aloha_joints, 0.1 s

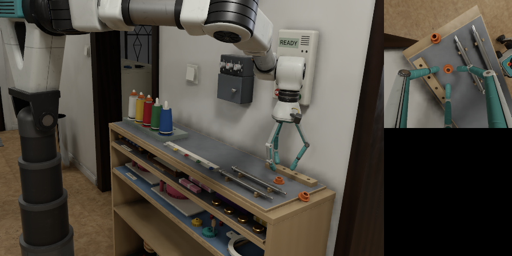R joints 96 74 -119 95 89 -67 -88, 497 -552 69, 0 0 -100, -31 95 0, 52, tips 0 -33 200, 28 16 199, -28 16 199. Torso joints 437. Base. Camera -459 -1007 477, 73 63 -28, 66 -75 3
[1.680, 1.299, -2.074, 1.654, 1.559, -1.163, -1.531, 0.30, 0.000, -0.033, 0.200, 0.028, 0.016, 0.199, -0.028, 0.016, 0.199, 0.437, 0.000, 0.000, 0.000]

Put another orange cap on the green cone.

[1.656, 1.285, -2.080, 1.641, 1.553, -1.136, -1.521, 0.25, 0.000, -0.028, 0.199, 0.024, 0.014, 0.199, -0.024, 0.014, 0.199, 0.437, 0.000, 0.000, 0.000]
